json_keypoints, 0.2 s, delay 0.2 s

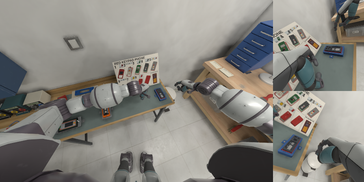R 561 -371 96, -1 0 -100, 98 18 -1, 0, tips 44 96 117, 40 136 149, 7 50 80. L 529 -55 78, -4 -9 -100, -92 39 0, 15, tips 24 -33 134, 26 -82 135, 9 -55 93. Base. Head 2 56. Camera 110 2 758, 56 2 -83, 3 -100 0
{"right": {"points": [561.8, -371.9, 215.9, 550.9, -373.3, 96.0, 570.6, -369.7, 95.8], "thumb": [44.2, 95.9, 116.9], "index": [39.9, 136.0, 149.4], "middle": [7.3, 49.7, 80.2]}, "left": {"points": [533.2, -44.3, 197.9, 512.7, -47.9, 78.5, 544.8, -61.3, 78.4], "thumb": [24.1, -32.9, 133.7], "index": [25.7, -81.8, 135.4], "middle": [8.5, -54.5, 92.9]}, "base": [0.0, 0.0, 0.000], "head": [0.034, 0.977]}

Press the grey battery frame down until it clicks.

{"right": {"points": [562.2, -371.5, 216.2, 551.1, -373.2, 96.3, 571.2, -369.5, 96.1], "thumb": [44.2, 95.8, 116.9], "index": [39.9, 135.9, 149.4], "middle": [7.3, 49.7, 80.1]}, "left": {"points": [498.1, 38.8, 211.6, 481.8, 27.5, 92.1, 515.0, 29.6, 92.0], "thumb": [24.0, -33.6, 132.7], "index": [25.7, -81.5, 134.3], "middle": [8.6, -54.0, 93.1]}, "base": [0.1, 0.0, 0.000], "head": [0.032, 0.977]}
